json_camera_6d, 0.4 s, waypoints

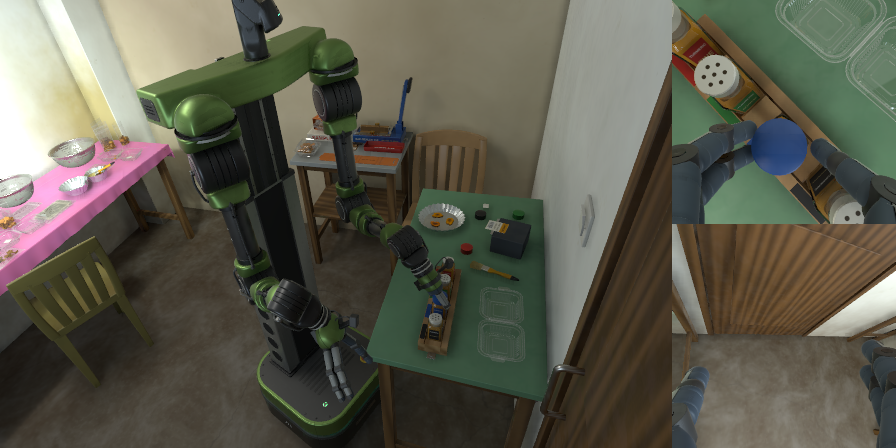R 47 338 955, 52 85 -2, -40 22 -89, 126, tips 0 -75 146, 12 74 147, -12 74 147. L 311 222 1274, 43 58 69, 36 59 -72, 46, tips 0 32 146, 12 -31 147, -12 -31 147. Base. Camera 1091, -11 -79 -61
{"right": {"position": [0.047, 0.338, 0.955], "rotation": [0.754, -0.472, -0.456, -0.400, 0.220, -0.890], "gripper": 0.126, "thumb": [0.000, -0.075, 0.146], "index": [0.012, 0.074, 0.147], "middle": [-0.012, 0.074, 0.147]}, "left": {"position": [0.311, 0.222, 1.274], "rotation": [0.825, -0.563, -0.041, 0.364, 0.586, -0.724], "gripper": 0.046, "thumb": [0.000, 0.032, 0.146], "index": [0.012, -0.031, 0.147], "middle": [-0.012, -0.031, 0.147]}, "base": [0.000, 0.000, 0.000]}

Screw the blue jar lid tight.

{"right": {"position": [0.046, 0.338, 0.955], "rotation": [0.754, -0.472, -0.456, -0.400, 0.220, -0.890], "gripper": 0.126, "thumb": [0.000, -0.075, 0.146], "index": [0.012, 0.074, 0.147], "middle": [-0.012, 0.074, 0.147]}, "left": {"position": [0.311, 0.221, 1.276], "rotation": [0.864, -0.478, -0.158, 0.211, 0.629, -0.748], "gripper": 0.023, "thumb": [0.000, 0.025, 0.146], "index": [0.012, -0.024, 0.147], "middle": [-0.012, -0.024, 0.147]}, "base": [0.000, 0.000, 0.000]}
